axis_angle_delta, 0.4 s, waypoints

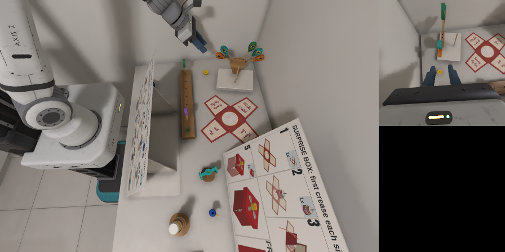R 531 303 169, 59 -1 -80, -1 -100 1, 31. Camera 504 -273 636, -6 44 -90, 100 -1 -7

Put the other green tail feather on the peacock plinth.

position: -10.0 -0.2 -4.2; rotation: -0.03 -0.88 0.48 4.0
